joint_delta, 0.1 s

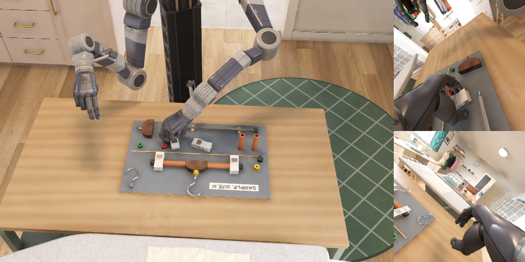R joints 53 26 10 117 40 -97 -33, 396 -500 203, 37 -6 -92, 91 -16 38, 34, tips 15 22 124, 23 71 126, 6 71 126, -10 40 66, -22 39 59. L joints -12 71 -89 52 98 -47 -41, 446 -240 28, 0 0 -100, 8 100 0, 41, tips 15 -19 124, 24 -75 125, 6 -75 125, -10 -40 66, -22 -39 59. Torso joints 588. Base. Camera 1444 -514 1266, -61 22 -76, 34 94 0

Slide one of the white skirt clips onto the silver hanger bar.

R500500500500500500500501t500500500i500500500m500500500r500500500l500500500 L504498503496502496490499t500500500i500500500r500500500l501501500 B500500500
